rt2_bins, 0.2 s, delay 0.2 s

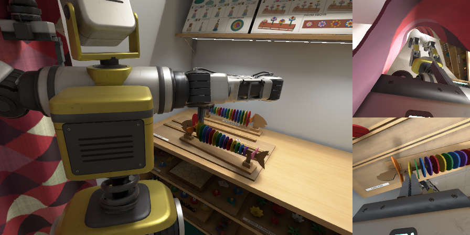R 370 -370 156, -1 0 -100, -84 -55 1, 3. L 186 212 433, 0 0 -100, 0 -100 0, 110. Base. Camera -441 -54 520, 90 -21 -38, -21 -98 3

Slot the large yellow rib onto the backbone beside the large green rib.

0 128 128 123 128 128 128 255 128 128 128 128 128 128 0 128 128 128
